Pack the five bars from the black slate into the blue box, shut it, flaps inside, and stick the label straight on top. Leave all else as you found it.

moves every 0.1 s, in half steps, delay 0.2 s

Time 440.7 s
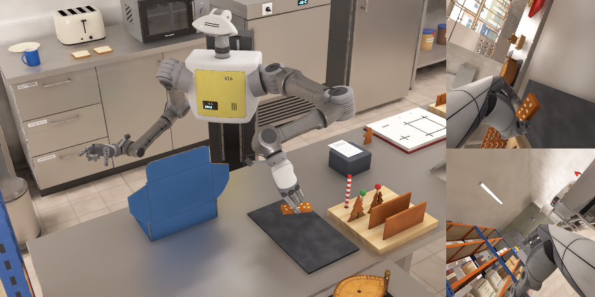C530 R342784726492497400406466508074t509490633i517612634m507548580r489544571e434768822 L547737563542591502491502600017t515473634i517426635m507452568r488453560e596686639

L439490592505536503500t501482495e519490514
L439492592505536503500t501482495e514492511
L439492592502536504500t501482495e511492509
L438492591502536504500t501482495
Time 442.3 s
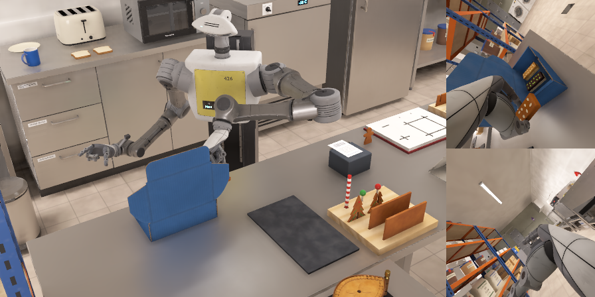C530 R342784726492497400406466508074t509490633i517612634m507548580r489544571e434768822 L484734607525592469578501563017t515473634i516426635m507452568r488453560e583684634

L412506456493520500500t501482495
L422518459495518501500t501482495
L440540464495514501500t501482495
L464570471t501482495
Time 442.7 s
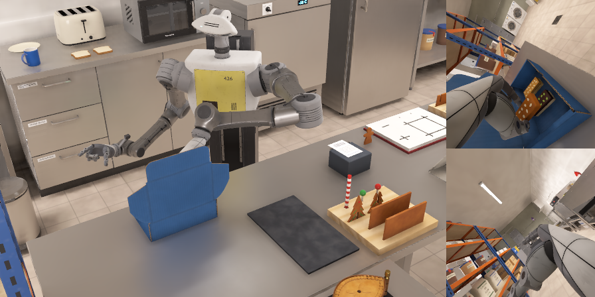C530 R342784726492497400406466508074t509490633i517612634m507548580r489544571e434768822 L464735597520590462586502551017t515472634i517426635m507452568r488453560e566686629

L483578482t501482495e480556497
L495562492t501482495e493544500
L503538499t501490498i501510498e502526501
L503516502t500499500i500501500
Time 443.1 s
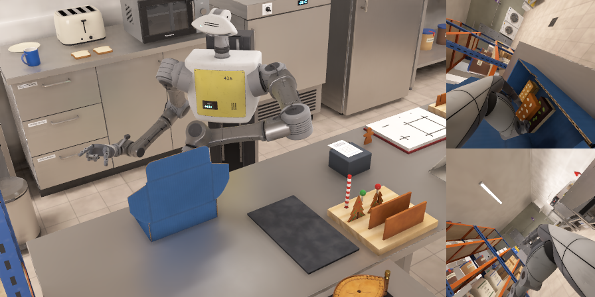C530 R342784726492497400406466508074t509490633i517612634m507548580r489544571e434767822 L456749592519590460588502547017t515472634i517426635m507452568r488453560e558696627

Lt500501500i500499500
hold
Lt500501500i500499500
hold
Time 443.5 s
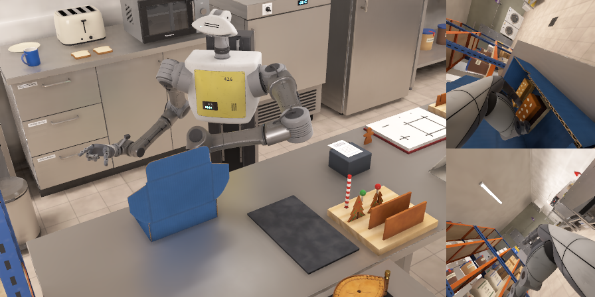C530 R342784726492497400406466508074t509490633i517612634m507548580r489544571e434768822 L456753592518590460588503547020t515474634i517424636m507452568r488453560e557699627

Lt499503500i500497500
hold
Lm500500502r500501502
Lm500501506r500502505
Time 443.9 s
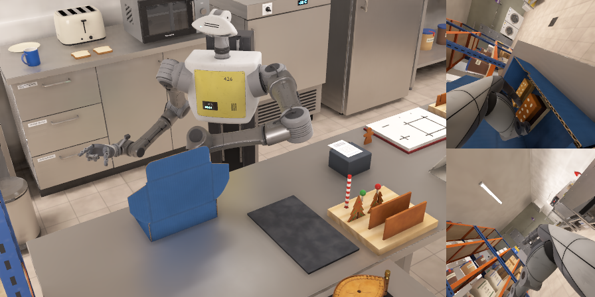C530 R342784726492497400406466508074t509490633i517612634m507548580r489544571e434768822 L456753591518590460588503547023t514476634i517422636m507452568r488453560e558699627

Lt500501500m500500506r500501506
Li499499500m500500507r501501506
Lt500501500m500500506r501501505
Lm500501505r501502504
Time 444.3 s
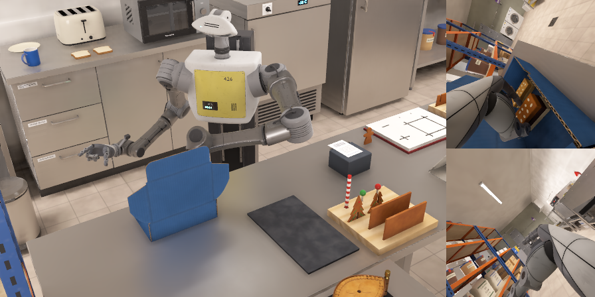C530 R342784726492497400406466508074t509490633i517612634m507548580r489544571e434768822 L456753591518590460588503547025t514478634i517421636m507452574r489455566e558699627

Lr500501503
Lm500500502
hold
L504500500
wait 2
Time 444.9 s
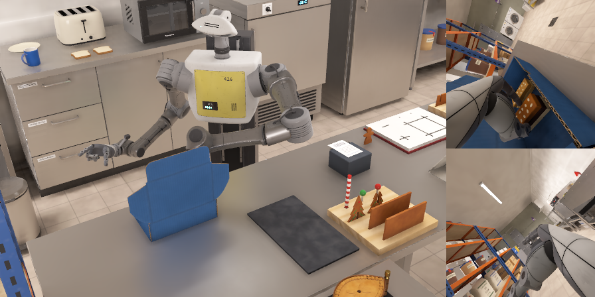C530 R342784726492497400406466508074t509490633i517612634m507548580r489544571e434768822 L456753591518590460588503547026t514478634i516420636m507453580r489456571e558699627

hold
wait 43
L502456501
L502416501t500499500i500502500
L500402500493500496500t501496500i500505500
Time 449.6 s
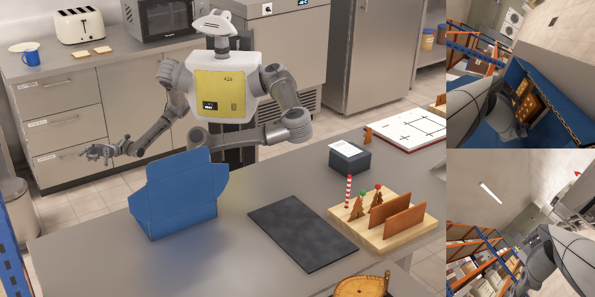C530 R342784726492497400406466508074t509490633i517612634m507548580r489544571e434768822 L456752591518590460588503547026t514478634i516420636m507453580r489456571e558699627

L498408499485500491500i500505500
L497412498478498486500i500506500e473436502
L497418498474498484500t501497501e469436505
L496418495471498482500e468440506
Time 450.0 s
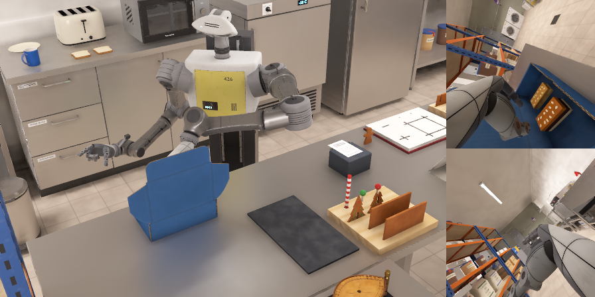C530 R342784726492497400406466508074t509490633i517612634m507548580r489544571e434768822 L456732591522585453588503547020t514475634i516424636m507453580r489456571e557687627

L496418495471498482500t500499500i500503499
L496416495471498482500t500498500i500501500
L498420496471498482500
L498420496471500482500i500499500
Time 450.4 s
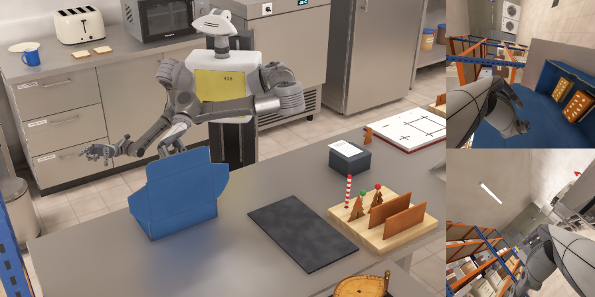C530 R342784726492497400406466508074t509490633i517612634m507548580r489544571e434768822 L455713589533570436588502547016t515473634i516428635m507453580r489456571e550674629

L498422492471500482500e475450515
L502428485471498482500e476454516
L506440478473498483500e484468511
L514458462483500490500e501484505
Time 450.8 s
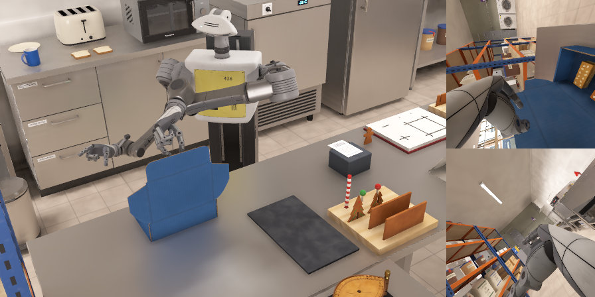C530 R342784726492497400406466508074t509490633i517612634m507548580r489544571e434768822 L454695586541549423588501548015t515471635i517428635m507453580r489456571e544663632

L524474442493500496500e514498499
L531492425e524510496
L535504423497500501500
L523518455
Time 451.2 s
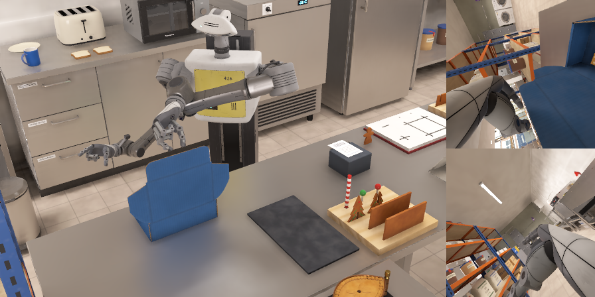C530 R342784726492497400406466508074t509490633i517612634m507548580r489544571e434768822 L458687575545538419588500548015t515471635i517428635m507453580r489456571e544659633

L503522495
L492516516490502494500
L491506523479500488500
L490506524477500488500
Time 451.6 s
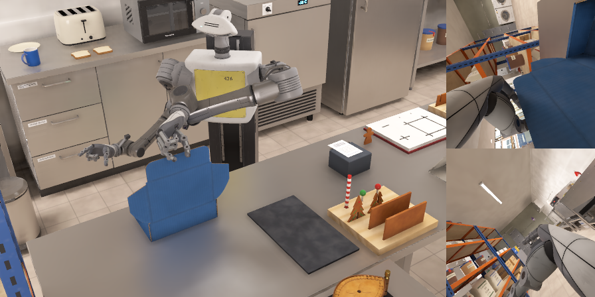C530 R342784726492497400406466508074t509490633i517612634m507548580r489544571e434768822 L460690568545536418588500548015t515471635i516428635m507453580r489456571e547662632

L491508523477500488500
L490512524478500486500
L488516528479500488500
L488524528i500500501e471506501
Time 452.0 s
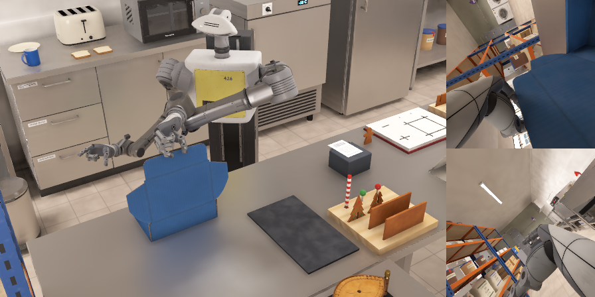C530 R342784726492497400406466508074t509490633i517612634m507548580r489544571e434768822 L458690572547517413588501548015t515471635i516427635m507453580r489456571e543664631

L489532526498498496500
L491544523t500500499i501501500
L491556518
L497562510i501503499
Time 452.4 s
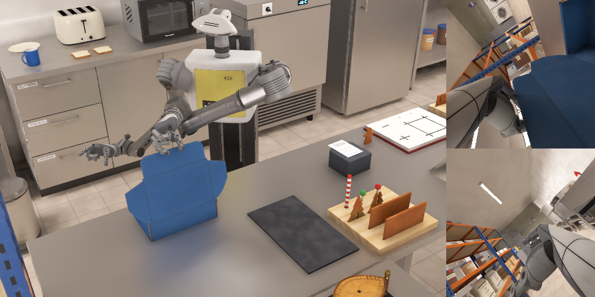C530 R342784726492497400406466509074t509490633i517612634m507548580r489544571e434768822 L454692579548509413588501548016t515472635i515425636m507453580r489456571e537664632

L498552511i501502500
L500540512i501502500
L499532509t500496499i501506499m500500499r500500499
L502528504t500491498i501511497m500500496r500500497e491510499
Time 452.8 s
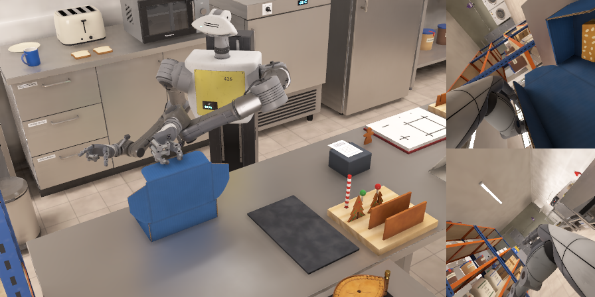C530 R342784725492497400406466508074t509490633i517612634m507548580r489544571e434768822 L453703582548509413588500548015t515471634i516427635m507453580r489456571e534670631

L504526500t501490498i502511497
L505522499t500493499i501507498m500500496r500500497
L505518499t499497500i500501500m500500497r500500497
L504512498t499500501i500498501m500500497r500500497
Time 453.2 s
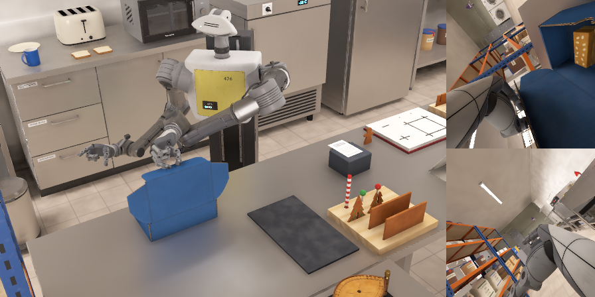C530 R342784726492497400406466508074t509490633i517612634m507548580r489544571e434768822 L452708583548508413588500548005t516465632i517435633m507453577r489456568e532673630

Lt499502501i500497501m500500497r500500497
Lt499503500i500495501r500499498
Lt499504500m499500500r500499500
Li499495501m499500502r500500502
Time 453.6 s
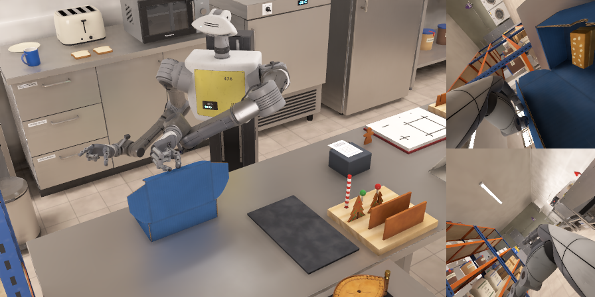C530 R342784726492497400406466508074t509490633i517612634m507548580r489544571e434768822 L452710582548508413587500548005t516465633i517435634m507453573r489456565e532674630

Lt499503501m500500503r500500503
Lm500500503
Li500497501m500500503r500500502
Lr500501502
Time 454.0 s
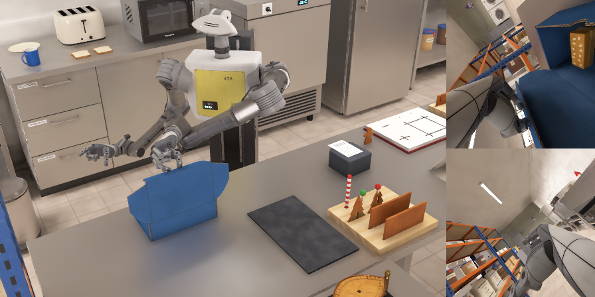C530 R342784726492497400406466508074t509490633i517612634m507548580r489544571e434768822 L452710582548508413587500548011t515469634i516432634m507453575r489456567e532675630

Li500498501m500500502
Lt500501500r500500502
hold
Lm500500501r500500501
hold
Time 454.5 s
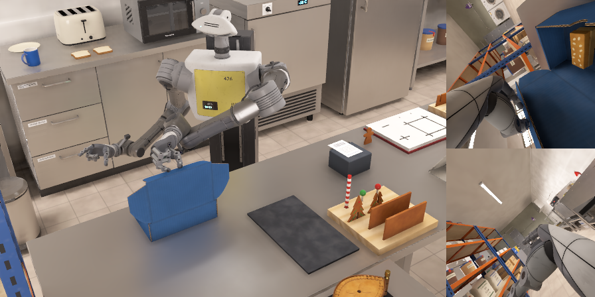C530 R342784726492497400406466508074t509490633i517612634m507548580r489544571e434768822 L452710582548508413587500548012t515470634i516430635m507453578r489456569e532675630

hold
hold
Lm500500501
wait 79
R506470466499494509500t501505501i500492502 L502482539
R510444434499488518500t501508501i499488502 L500464573502502501500i500498500
R514434424499484521500t502511500i500486501 L504464570504508500500t500501500r500500501e509468505
R514432424499484521500t502510500i500488500 L511474551507514500500t500502500i500498500m500500501
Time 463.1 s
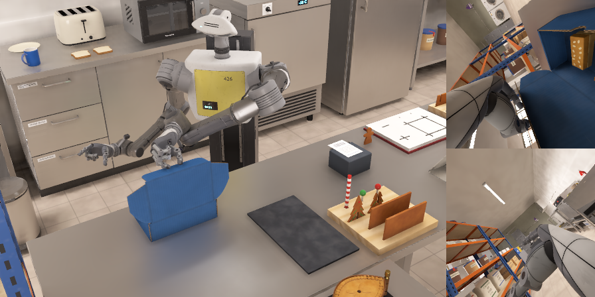C530 R343780720496496400408462505069t509493634i517608635m507548580r489544571e433769822 L452707588548509413588500548013t515470634i516428636m507453579r489456570e532674630

R514434424497484520500t502510500i500490500 L519482535509522501500t500503500i500497500
R514432424496484521500t502510500i500490500 L520490524512528503500
R514432424498486522500t502510500i500490500 L524492519514530504500
R514434424499486521500t502511500i500489500 L523494516515532502500
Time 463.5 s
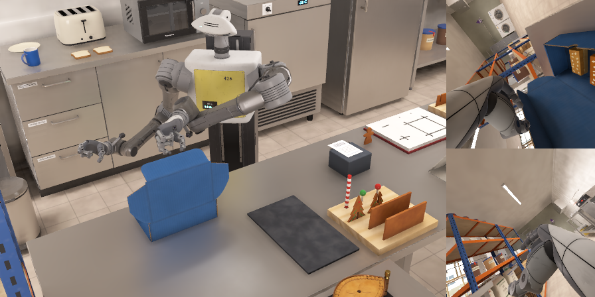C530 R346766703508495400415448495048t511506634i516592636m507548580r489544571e422771817 L454703598535514407594498535017t515473634i516426635m507453580r489456571e538668631

R514434424499486521500t502511500i500489500 L523494516515534502500
R512432423497486520500t502509500i500495500 L524496515515534502500
R511432425497484520500t501508500i499495500 L524498510517534503500e591494516
R512434426499484521500t499496500i499498500 L524496510516534505500
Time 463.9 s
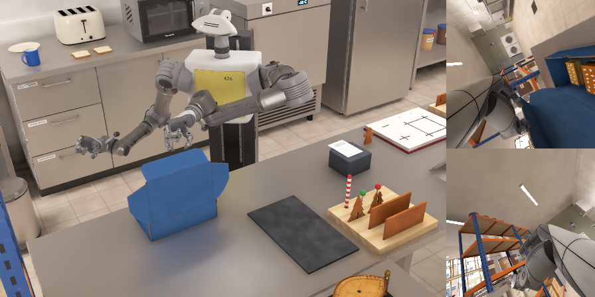C530 R349752686520497402425435487029t513519634i517579636m507547580r489544571e409774809 L457703601512525404599497511018t515474634i516425635m507453580r489456571e556667631

R514434424499486521500t500504499i501488498m500500499r500500499 L523494512514534504500
R514432424499486521500t500499500i500498500m500499500r500499500 L523496509515530502500
R512432423497486520500t501504500 L516498505511520502500
R512434423497486520500t500503501m500500501 L507498504
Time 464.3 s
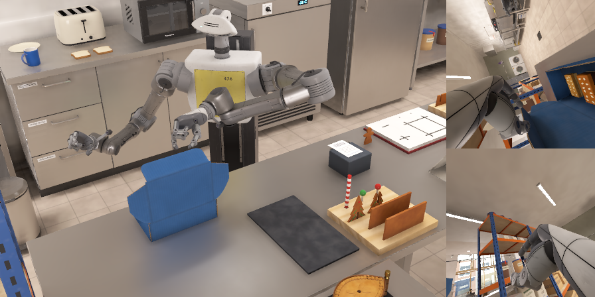C530 R351737668532500405438424480022t514522634i517572635m507547580r489544571e391773798 L460703603488535407599499486018t515474634i516425635m507453580r489456571e575666634

R512434423499486521500t501508499i501492498m500500499r500501499
R512438430500486519500t500502500i500501500m500501500r500501500
R508460460500492512500
R505484489i499505501m500500501
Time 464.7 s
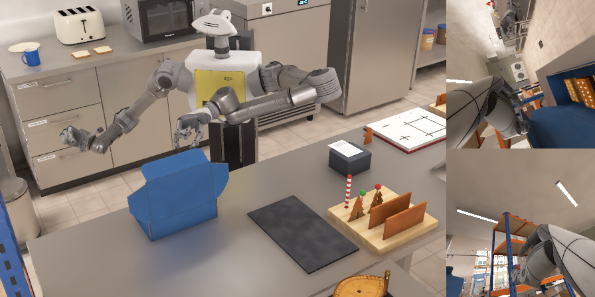C530 R354723651542504409453415474015t515527634i517571635m507547580r489543571e373766783 L461703604482538409598500481018t515474634i516425635m507453580r489456571e581667636

hold
hold
hold
hold
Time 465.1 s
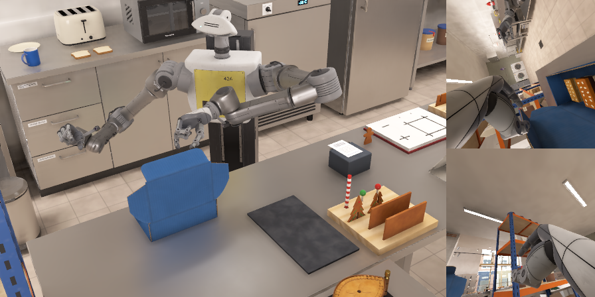C530 R355720648544506410457414473019t515526634i516575636m507547581r489544571e367762778 L461703604482538409598500480018t515474634i516425635m507453580r489456571e581667636

hold
R505496503
hold
hold
hold
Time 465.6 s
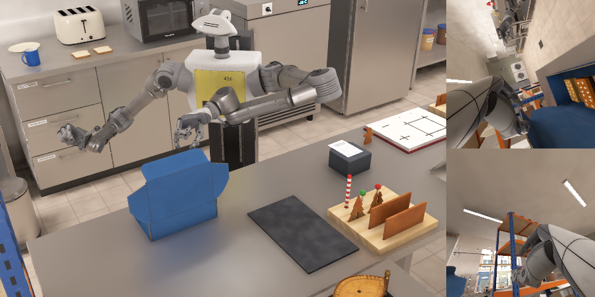C530 R355720648544506410457414473019t515526634i516575636m507547581r489544571e367763778 L461703604482538409598500480018t515474634i516425635m507453580r489456571e581667636

B500498501
B499493505
B498486510
B498478516
B497471522
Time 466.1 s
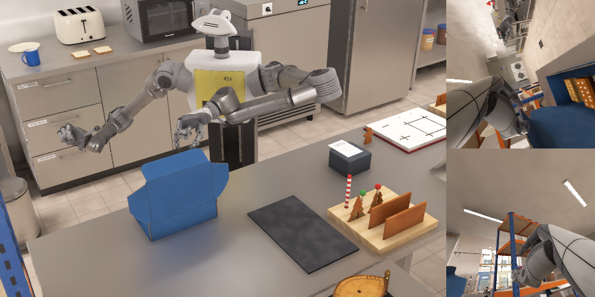C530 R355720647544506411457414473019t515526634i516575636m507547581r489544571e366763778 L462703604482538409598500481018t515474634i516425635m507453580r489456571e580667637

B496464526
B496458531
B496452536
R499500502 B496446539
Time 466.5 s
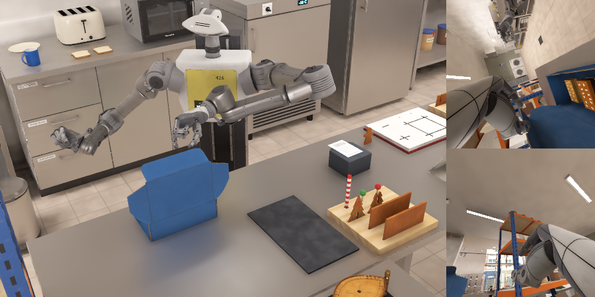C530 R350720642550506413459414470019t515526634i516575636m507547581r489544571e353763773 L459703606488538408599500487018t515474634i516425635m507453580r489456571e576667647

B495442542
B495438546
B495434548
B495432549
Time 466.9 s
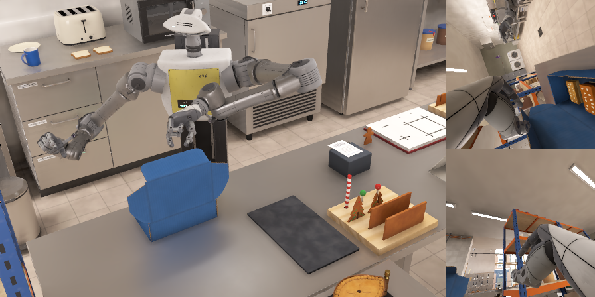C530 R342720632560506420462414466019t515526634i516575636m507547581r489544571e330763763 L455703609499538407600500499018t515474634i516425635m507453580r489456571e566667663

B495431551
B495430551
B495430551
B495431551
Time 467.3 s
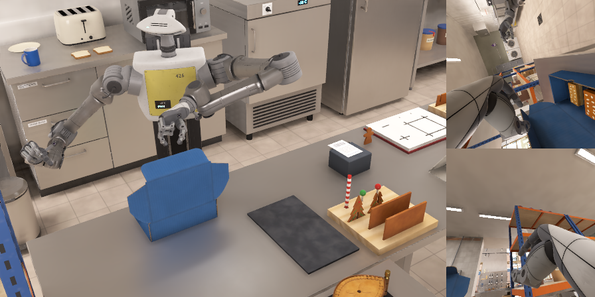C530 R334720618571506430468414460019t515526634i516575636m507547581r489544571e302763745 L449703612513538408599500514018t515474634i516425635m507453580r489456571e551667683

B495432550
B495435547
B495439545
B495443542
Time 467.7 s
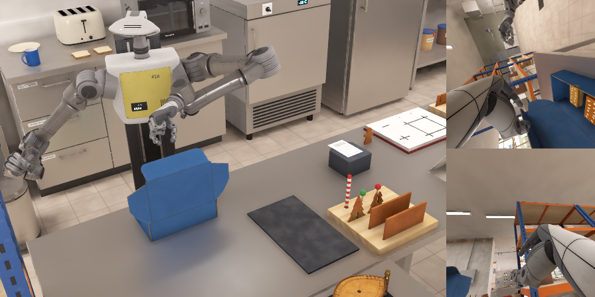C530 R328720602581506442475414456019t515526634i516575636m507547581r489544571e277763722 L443703614527538412596500530018t515474634i516425635m507453580r489456571e532667700

B495447539
B496453534
B496459530
B497466525
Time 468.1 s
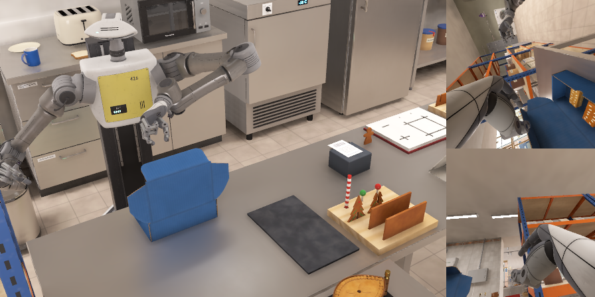C530 R325720588588506453481414453019t515526634i516575636m507547581r489544571e259763701 L437703615539538416591500542018t515474634i516425635m507453580r489456571e515667712

B497472521
B498479515
B499487509
B499495504
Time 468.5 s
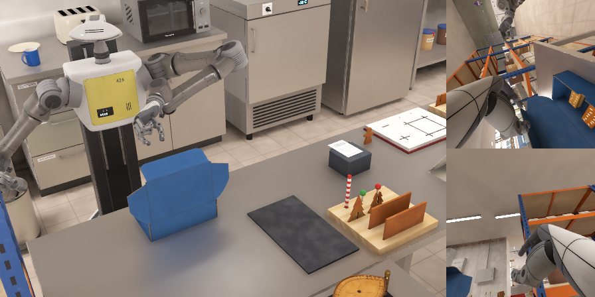C530 R324720580592506460484414451019t515526634i516575636m507547581r489544571e249763687 L434703616545538419587500549018t515474634i516425635m507453580r489456571e504667719

hold
hold
hold
hold
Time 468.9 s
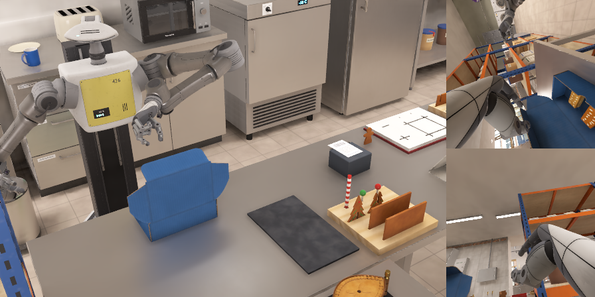C530 R325720578592506462485414451019t515526634i516575636m507547581r489544571e247763684 L433703616547538420586500551018t515474634i516425635m507453580r489456571e501667720

hold
hold
hold
hold
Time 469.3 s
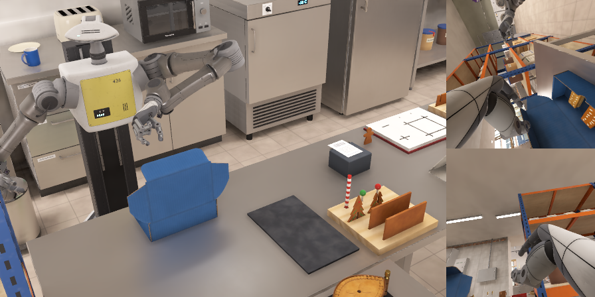C530 R324720578592506462485414451019t515526634i516575636m507547581r489544571e247763684 L433703616547538420586500551018t515474634i516425635m507453580r489456571e501667720

L509500501501498498500
L524502496505496496500e503508502
L541504490509494494500e509514508
L558508489512492491500e512518512
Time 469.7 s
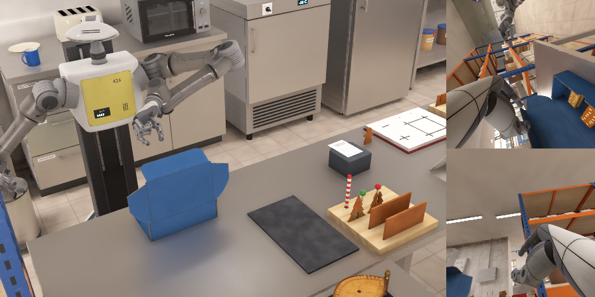C530 R324720578592506462485414451019t515526634i516575636m507547581r489544571e247763684 L434703616547538421586499551018t515474634i516425635m507453580r489456571e501666720

L573512488515490490500e510522511
L582518492521490489500e514524516
L591524497527494491500e513526517
L595530502530496493500e517528522
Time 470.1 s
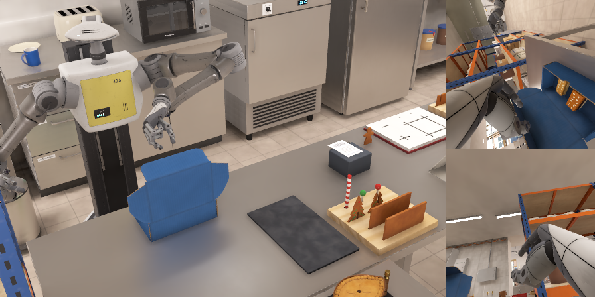C530 R324720578592506462485414451019t515526634i516575636m507547581r489544571e247763684 L446705613554542427583489555018t515474634i516425635m507453580r489456571e503670722

L594534511531502495500e518530528
L589538519532508498500e517530529
L579538527530514504500e516530531
L567534532527520509500e515530530
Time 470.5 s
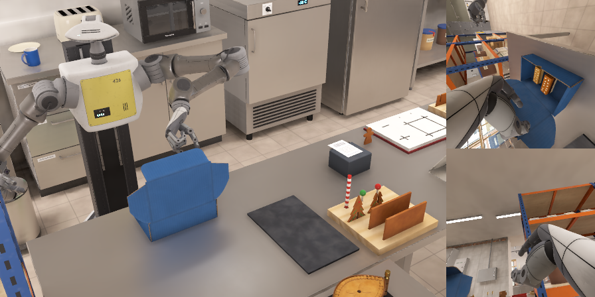C530 R324720578592506462485414451019t515526634i516575636m507547581r489544571e247763684 L467713613558553439581472552018t515474634i516425635m507453580r489456571e507676728

L554528535522526514500e514526532
L539522536515530518500e512524531
L528512536508530521500e511522532
L518502532500530523500e509524527
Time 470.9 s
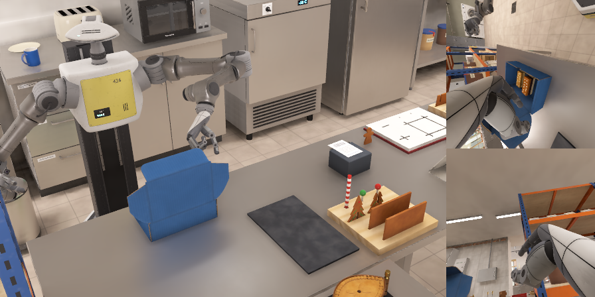C530 R324720578592506462485414451019t515526634i516575636m507547581r489544571e247763684 L482721619545568443589468533018t515474634i516425635m507453580r489456571e511682736

L511492528493530524500e508522529
L506484525489528522500e506518525
L504478521486524519500e505516519
L501474517484518518500e504514516
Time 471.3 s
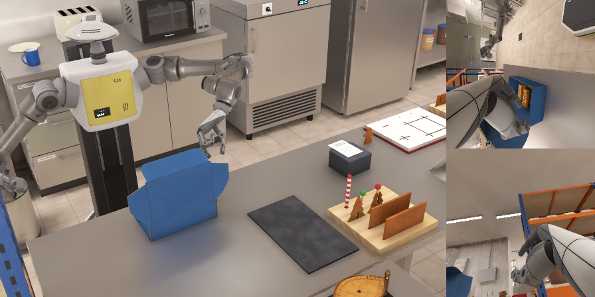C530 R324720578592506462485414451019t515526634i516575636m507547581r489544571e247762684 L485722625519574435598484511018t515474634i516425635m507453580r489456571e513687744

L499476513484514514500e503508511
L499480509489510510500e501508505
L501486505494506506500e500504500
hold
